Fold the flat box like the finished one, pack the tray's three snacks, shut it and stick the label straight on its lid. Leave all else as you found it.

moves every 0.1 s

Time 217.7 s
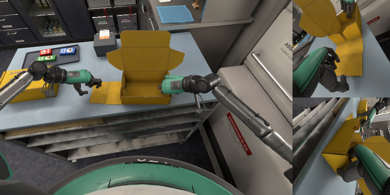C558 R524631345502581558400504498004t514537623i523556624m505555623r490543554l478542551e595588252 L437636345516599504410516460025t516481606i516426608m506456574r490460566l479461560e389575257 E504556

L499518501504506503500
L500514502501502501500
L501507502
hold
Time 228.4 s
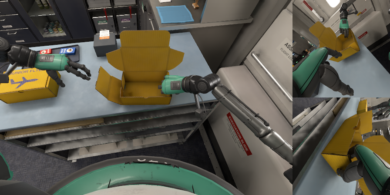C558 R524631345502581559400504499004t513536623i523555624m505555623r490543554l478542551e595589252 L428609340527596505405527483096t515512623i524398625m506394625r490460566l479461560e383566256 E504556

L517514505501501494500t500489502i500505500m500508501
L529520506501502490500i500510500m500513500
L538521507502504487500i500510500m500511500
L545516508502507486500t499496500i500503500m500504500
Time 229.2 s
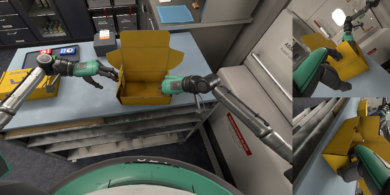C558 R524631345502581559400503499004t513536623i523555624m505555623r490543554l478542551e595588252 L461618343556583505418556493074t515498625i524409626m506410625r490460566l479461559e399583263 E504556

L536511503501503494500t501476500i499512500m500512499l501500497
L531511502501505500500t501480499m500509499r500500497
L528510501502505506500t499511499i500494499m500493500r500500502l500500502
L526508501504503510500i501488500m500490501r500500502l500500502
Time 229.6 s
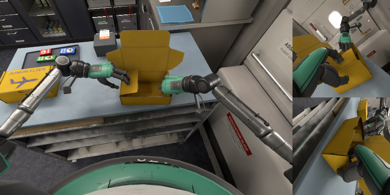C558 R524631345502581559400504499004t513536623i523555624m505555623r490543554l478542551e595589252 L473621343555583503417555500056t515485625i523415626m506415625r490460564l479461558e405586266 E504556

L523508501506500512500t499508500i501498500m500501501
L515507501507498511500t500502500i501499500m500502501r500500501l500500501
L506507502508497510500t500498500i501500500
L502507502508497509500t500499500i500499500m500501500
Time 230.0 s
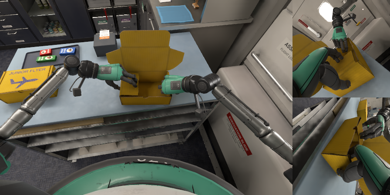C558 R524631345502581559400504499004t513536623i523555624m505555623r490543554l478542551e595589252 L478624343542590514409542503066t515493625i524410626m506414626r490460566l478461559e404586266 E504556

L502507502508497508500t500493500i499503500m500504499r500500499
L502507502508497508500t501492500i499505500r500500498l501500499
L501507503509496509500l501499498
L501507503509496509500i500504500m500503500r500499498
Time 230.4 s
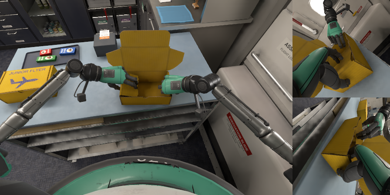C558 R524631345502581559400504499004t513536623i523555624m505555623r490543554l478542551e595589252 L478626343530592527405530503058t516488625i524413626m506417625r490460564l479461558e402585263 E504556

L501507502509497508500t499495499i500504500m500503500
L501507502508498507500t499495499i500505500m500503500
L500506503508498507500t499494499i500505500m500503500
L500506503509498507500t500494500i500505500m500503500
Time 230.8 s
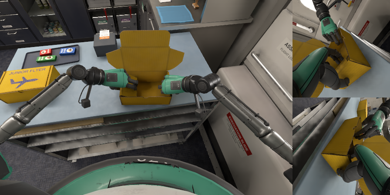C558 R524631345502581559400504499004t513536623i523555624m505555623r490543554l478542551e595589252 L477628344519590539402520503052t515485624i524416625m506421625r490459563l479460557e399584260 E504556

L500506503509498507500i500505500m500503500
L499506503508498507500t500495500i500505500m500503500
L499505503507499507500t500493500i499506500m500504500r500500499
L499504503506500507500t500493499i499506499l500500499
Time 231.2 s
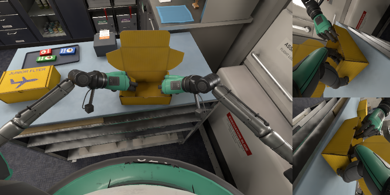C558 R524631345502581559400504499004t513536623i523555624m505555623r490543554l478542551e595589252 L476629344510586549401510503044t515481624i524420626m506425625r490459563l479460557e398584258 E504556

L499504503505500506500t500492499i499507499m500504499
L499504503505499506500t500491498i500507499m500505499r500500499
L499504503505499506500t499490498i500507499m500505499
L498504503504500506500t499490499i500507500m500504500r500500499l500500499
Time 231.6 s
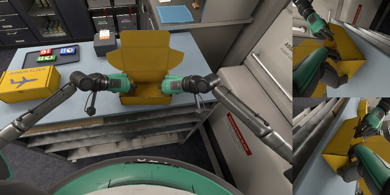C558 R524631345502581559400504499004t513536623i523555624m505555623r490543554l478542551e595589252 L475630344503584555400502502035t515477623i524424625m506430624r490459562l479460556e398584257 E504556

L498503503503500505500t500490499i499507500m500504500
L498502503502500505500t500489498i499508499m500504499r500500499
L499502503500500504500t500488498i499509499m500506499
L499502503500500503500t500488497i500509498m500506499r500499499
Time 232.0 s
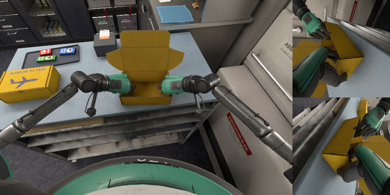C558 R524631345502581559400504499004t513536623i523555624m505555623r490543554l478542551e595589252 L474630345497582558400495502022t515470623i523430625m506435623r490459561l478460555e398584257 E504556

L499502503t500487497i500509499m500506499r500499499l501500499
L497501502499500496500t500486496i500508498m500506498
L496500502499501490500t500485496i499508499m500507498r500500499
L495500502499501486500t500484495i499509498m499508497
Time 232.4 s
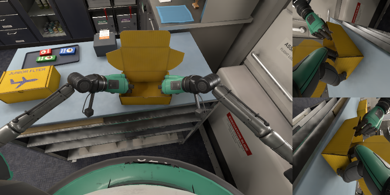C558 R524631345502581559400503498004t513536623i523555624m505555623r490543554l478542551e595589252 L473630344504582557400503503017t515467623i524433625m506437624r490459560l479460555e396583256 E504556

L495499503499500486500t501484495i499510498m499510497r500500499l500499499
L496499503499499491500t502483495i499512497m499512496
L497500503500500496500t502483494i498513496m500514494r500499499
Lt503482494i498514496m500516493l500500499
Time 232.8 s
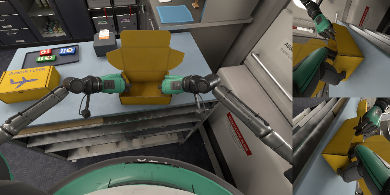C558 R524631345502581559400503498004t513537623i523556624m505555623r490543554l478542551e595589252 L472630344513581557401514503015t514465623i524434625m507436625r490458559l479459554e394582254 E504556

hold
Lt503480492i498515495m498517492r499500499
hold
Lt503478492i498516495m498518492r500500499
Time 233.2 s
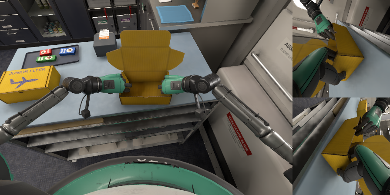C558 R524631345502581559400503498004t513537623i523556624m505555623r490543554l478542551e595589252 L472630344513581557401514503014t514464623i524434625m505436625r490458559l478459553e394581254 E504556

Lt504478491m500518491
Lt504476490i498514495m500518491r500499499l500499499
Lt504475489i498512495m500518491
hold
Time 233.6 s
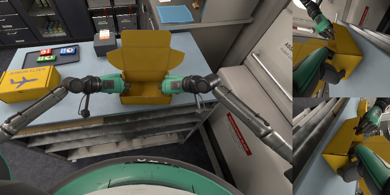C558 R524631345502581559400503499004t513537623i523555624m505555623r490543554l478542551e595588252 L472630344513581557401514503004t514461622i523442623m507442623r490457558l478458552e394581254 E504556

L501502503500500501500
L501505503500500504500t503480492i499507498m497514493r500500498l500500499
L502508502499500507500t502483494i500505499m497513494
L503509502499499510500t502485494i500504499m497512494
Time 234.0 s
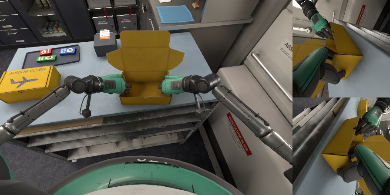C558 R524631345502581559400504499004t513536623i523555624m505555623r490543554l478542551e595589252 L472630345509581557400509503004t515461622i523442623m506442623r490457556l478458551e395582255 E504556

L503511503499499510500t502486495i500503499m499511495
L502513503499500509500
L501514503499500506500t503487496i500502500m500509496
L500515503
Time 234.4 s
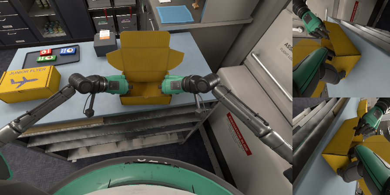C558 R524631345502581559400503499004t513536623i523555624m505555623r490543554l478542551e595589253 L472632345499581558400498502005t513463623i523443623m505444622r490457556l478458551e396583257 E504556

L500516503t504484494i499503499m501505499
L499517502
L499517502t503484494r500500501
R501520499 L500518502
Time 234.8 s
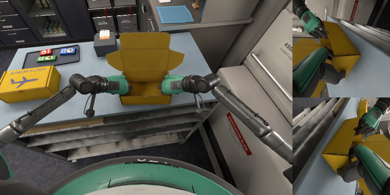C557 R524631345502581559400503499004t513537623i523556624m505555623r490543554l478542551e595589253 L472632345499581559400497502005t514463623i523443623m506444623r490457555l478458551e397583257 E504556

L500518502
L500518502
R501520499 L499519502
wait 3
R501521499 Lt505477490i499506497m499508496
L499518502t505475489i499507497m499509496
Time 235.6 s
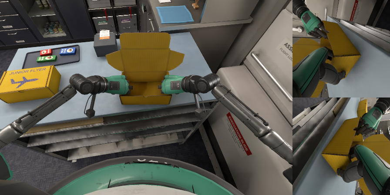C557 R524631346502581559400504499004t513537623i523555624m505555623r490543554l478542551e594589253 L472632346499581559400497502005t513463623i523443623m506444623r490457554l478458551e397583257 E504556

Li499507497
Lt505475489
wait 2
R500509502498500500500t503514495i499495498m500496498r500500501
R501515499498499500500t499500500i500499500m500499500r500500501
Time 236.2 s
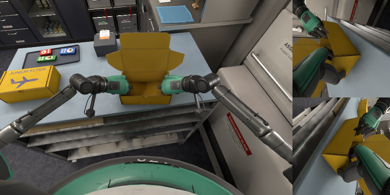C558 R524631345503581558400504499005t513536623i523556624m505556623r490544555l478542551e594589253 L472632346499581559400497502004t513463623i523444623m505445623r490457554l478458551e397583257 E504556

R500517499498499500500t500499500i500501500m500501500r499500500
R501515498i500500499m500500499r500500501
R501506494t501500500i500501500m500501500 L499517501
R502494489i500502500m500502500r501500501
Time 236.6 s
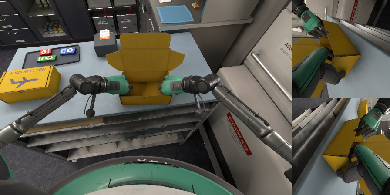C558 R524631344502582558400504498008t512533623i523557624m505556623r490544555l478542551e595588252 L472632345499581559400497502004t513463623i523444623m505445623r490457554l478458551e397583257 E504556

R504475484498502501500t501493500i500509501m500509501r501498503l500500501
R508459484495506503500t501489501i500515501m500514502r500499503l501498505 L499517501
R523460494486516506500t501490501i500516501m501515502r500499505l501499503
R536470506478526509500t501494501i501508501m501508501r500499503l501498505
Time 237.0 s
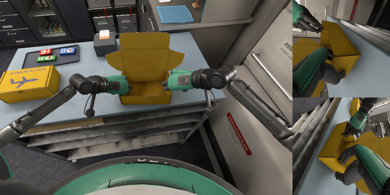C558 R530617338505588546401499513035t514524624i523575626m506572625r490542559l478541555e601585250 L472632345499581559400497502004t513463623i523444623m505445623r490457554l478458551e397583257 E504556

R539480513477528510500i501500500m501502500r500498506l500500503
R533487513480524509500t501499500i500494499
R527491511483520507500i500497500m500499500r500499505l500500502
R525492511484519507500r500500502
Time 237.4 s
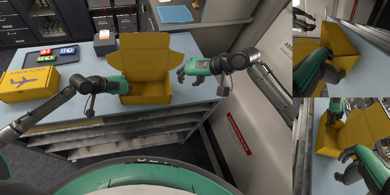C558 R543612340505598519411496545034t515523624i524571625m506572625r490540565l478540558e602583252 L472632345499581559400497502004t513463623i523444623m505445623r490457554l478458551e396583256 E504556

R520492513486520509500r500500502
R516492516487521511500l501500501
R513492516487521512500e492504506
R512492517488520513500l501499501e492504506
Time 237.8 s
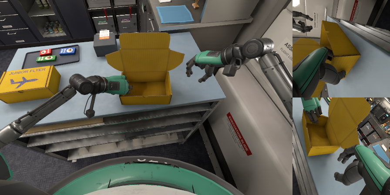C558 R550608344492600501429493570034t515523624i524571626m506572625r490540566l479540559e601583254 L472632345499581559400497502004t513463623i523444623m505445623r490457554l478458551e397583256 E504556

R508493517490520514500
R504494518491521515500
R502494519492521515500
R501495519492520515500
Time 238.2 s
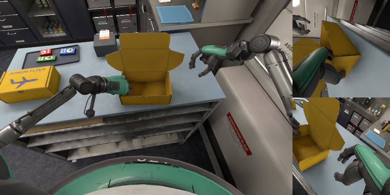C558 R551604351470595494453491588034t515523624i524571626m506572625r490540566l479539560e598585256 L472632345499581559400497502004t513463623i523444623m505445623r490457554l478458551e397583256 E504556

R501495518493520515500
R499495517493520515500
R499496517493520515500
R497497517493519514500
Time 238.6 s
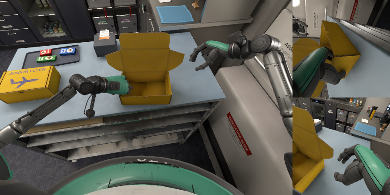C558 R550602356451587496478492597034t515523624i524571626m506572625r490540566l479539560e594587256 L472632345499581559400497502004t513463623i523444623m505445623r490457554l478458551e397583256 E504556

R490501518494519514500
R481506517494518514500
R472513512496512509500
R468519507
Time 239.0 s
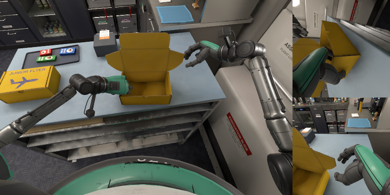C558 R541604361436577503502498600034t515523624i524571626m506572625r490540566l479539560e587591257 L472632345499581559400497502004t513463623i523444623m505445623r490457554l478458551e397583256 E504556

R472518504500501500500
R479514504t500502500i500496500m500498500
R488508504t500504500i500494500m500495500
Ri500494500
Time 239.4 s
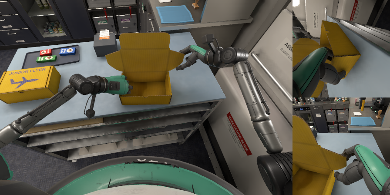C558 R533608362436577503503498600028t515525624i524567626m506569625r490540566l479539560e582594257 L472632345499581559400497502004t513463623i523444623m505445623r490457554l478458551e397583256 E504556

R500502503t500504500i500494499m500495500
Rt500503500i500494499m500495500
Rt500503500i500494500m500495500
Rt500503500m500495500
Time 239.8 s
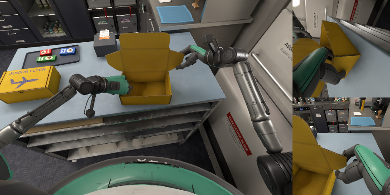C558 R533608362436577503503498600019t515528624i524561625m506563625r490540566l479539560e582594257 L472632345499581559400497502004t513463623i523444623m505445623r490457554l478458551e397583256 E504556

Rt500504500i500496500m500495500
Rt500504500i500495500m500495500
Rt500504500i500494500m500495500
Rt500504500i499500500m500495500
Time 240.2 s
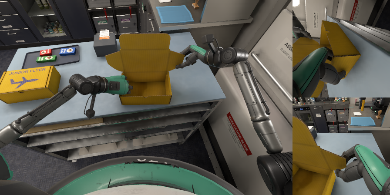C558 R533608362436577503503498600008t515533624i524555626m506557625r490540566l479539560e582594257 L472632345499581559400497502004t513463623i523444623m505445623r490457554l478458551e397583256 E504556

Rt500504500m500495500
Rt500504500m500495500
Rt500504500i500501500m500500499
Rt500504500m500501500
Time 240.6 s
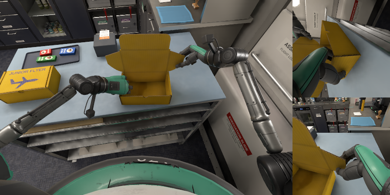C558 R533608362436577503503498600004t515537624i523557625m506553626r490540566l479539560e582594257 L472632345499581559400497502004t513463623i523444623m505445623r490457554l478458551e397583256 E504556

Rt500504500
Rt501510496i499494498m500493497r500500499l500500499
Rt502521490i498488495m499486493r500500497l500500497
R500502502499501500500t504529484i497484493m498482490
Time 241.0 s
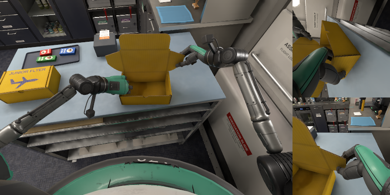C558 R533608362436577503503498600000t516541623i523554624m507554625r490540565l479539558e582594257 L472632345499581559400497502004t513463623i523444623m505445623r490457554l478458551e397583256 E504556

R500502501499507500500i498487494r500500497
R500502499499513500500r500500497l501501497
R499502497499521500500m497483491 L499517501
R497502495499528500500m497483490r500500497
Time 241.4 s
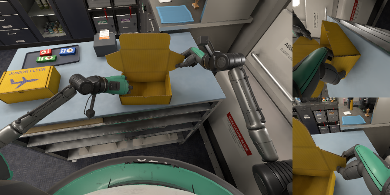C558 R533608361438577516524499597000t516542623i524553624m507554625r491540561l479540555e580596252 L472632345499581559400497502004t513463623i523444623m505445623r490457554l478458551e397583256 E504556

R496502493499532500500m497482490r500500497l500500498
R495502492499532500500e471513480
R494502492499532500500t505527486i497489495m499481489r500501497l500500498e482507488
R494502493499530500500e491503496
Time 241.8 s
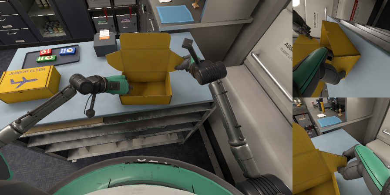C558 R532608358449577539559499580000t514542623i523552624m506555626r491540559l479540553e569601244 L472632345499581559400497502004t513463623i523444623m505445623r490457554l478458551e397583256 E504556

R496501496499520501500e495501500
Rr499501499l500501499
R499502503499502500500
R500502503
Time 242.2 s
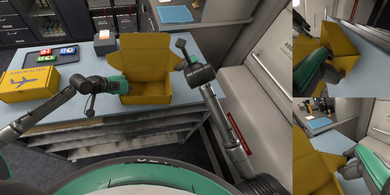C558 R531608356456577547573500568000t514542623i523552624m507555626r490541557l479541551e568602244 L472632345499581559400497502004t513463623i523444623m505445623r490457554l478458551e397583256 E504556

Ri498490496m497480488r500501499l500501499
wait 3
R499503504
R499504505
hold
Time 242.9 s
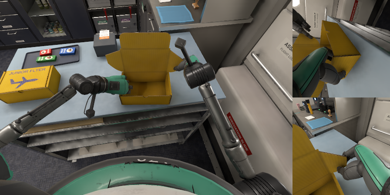C558 R531608357456577547573500569000t514542623i523552624m507555626r490542556l478542551e567602245 L472632345499581559400497502004t513463623i523444623m505445623r490457554l478458551e397583256 E504556

Rt506527486m497479487r500501500
hold
hold
R493503497499512500500e496500504
R487503492499523500500t505521491i498493497m498484491e493499509
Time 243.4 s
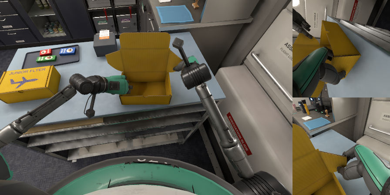C558 R531608356458577549576500565000t515542623i523552624m507555626r490543556l478542551e567602245 L472632345498581559400497502004t513463623i523444623m505445623r490457554l478458551e396583256 E504556

R486503492500519500500t502507497i499498499m499494497e496499509
R489503495500507500500t499499500i500500499m499501500e502498506
R491504497t499499500i500501500m499502501e504500501
R491503497499498500500i500499500m500501500
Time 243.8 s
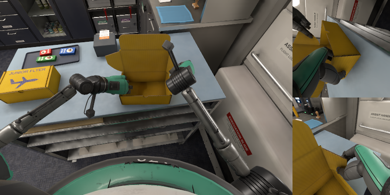C558 R527608353467577555586499552001t515540623i523555624m507556626r490543556l478542551e567601247 L472632345499581559400497502004t513463623i523444623m505445623r490457554l478458551e397583256 E504556

R490503497500497500500t500499500i500499500m500501500
R489503497501496499500t500497500i500500499m499503500
R487503496501496497500t500489500i500508499m499510499r500498503l500499503
R486503496502495496500t500494500i500503499m500504499r500497503
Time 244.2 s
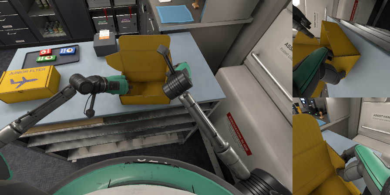C558 R523609350467577555583496556013t515534623i524563625m506562625r490542558l478541552e567601246 L472632345499581559400497502004t513463623i523444623m505445623r490457554l478458551e396583256 E504556

R485503497503495495500t500491501i500508500m500506500r500498506l501497504
R484504498504494494500t500496501i500505500m500503500l501499504
R480504499505492493500t500491501i499510499m500508500r500500503l500500503
R478505502507490491500t500497500i499503499m500503500r500500502l500500503
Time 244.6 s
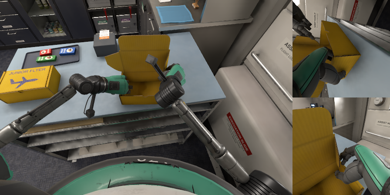C558 R516609348468576557577485563031t515526624i523575625m506568625r490540562l478540556e568601245 L472632345499581559400497502004t513463623i523444623m505445623r490457554l478458551e396583256 E504556

R477505508509488489500t500495500i499503499m500505500r500500502
R479505514511486488500t500497500r500500502l501499503
R484504521509486489500i501499500r500500502l500500502e510494516
R490503524505488491500i501498500r500500502e509493519
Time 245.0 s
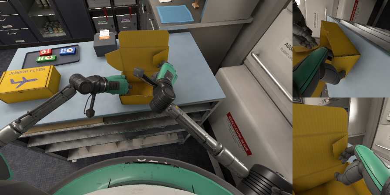C558 R509611353469573561560465572035t515523624i523575624m506571625r490540565l479539559e570600248 L472632345499581559400497502004t513463623i523443623m505445623r490457554l478458551e397583256 E504556

R495502520502492494500i501498501
R497501512499496497500i501499501
R499501506498498499500
R502500500496497499500
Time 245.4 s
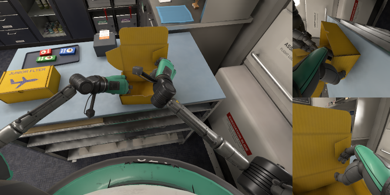C558 R508611356469574560555463575034t515522624i523571625m506571625r490540566l478539560e571599252 L472632345499581559400497502004t514463623i523443623m505445623r490457554l478458551e397583256 E504556

R510497485492492494500i502502501
R518494470488486489500
R524493463487481487500e551482491
R525494464489479486500i500501500m500501500e555475493
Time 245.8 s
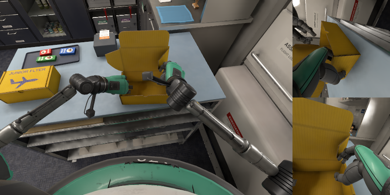C558 R515609343470586542533468589035t515522624i525573626m506571625r490540566l478539560e584595250 L472632345499581559400497502004t514463623i523443623m505445623r490457554l478458551e397583256 E504556

R527497474493475484500
R527500484498472484500t500499500i499500500
R528502494502470484500i499499500
R527503498504469485500
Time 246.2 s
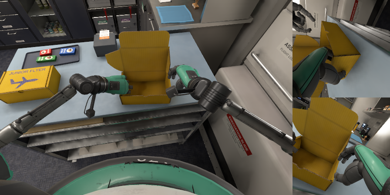C558 R525609336476592531495467594036t515522624i524573626m506572625r490540566l478539560e606581247 L472632345499581559400497502004t514463623i523443623m505445623r490457554l478458551e397583256 E504556

R527504500504469486500
R526505501505469486500t500499500i500501500m500501500
R526505501505470486500i500501500
R526504501505470487500m500501500
